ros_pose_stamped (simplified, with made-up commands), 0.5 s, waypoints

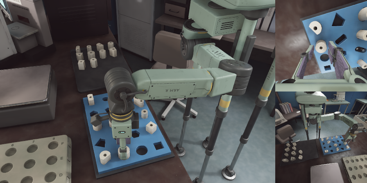R 659 360 63, 0 -1 -100, -26 -97 1, 44. Base. Camera 753 801 659, -23 -73 -64, -95 31 0
pose: {position: {x: 0.6589, y: 0.3600, z: 0.0634}, orientation: {x: 0.992, y: -0.129, z: 0.002, w: 0.003}}
gripper: {position: 0.0444}
base: {forward: 0.0000, left: 0.0000, turn_left: 0.000}

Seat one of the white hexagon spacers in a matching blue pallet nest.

pose: {position: {x: 0.6591, y: 0.2900, z: 0.0872}, orientation: {x: 0.992, y: -0.130, z: 0.001, w: 0.002}}
gripper: {position: 0.0384}
base: {forward: 0.0000, left: -0.0001, turn_left: 0.000}
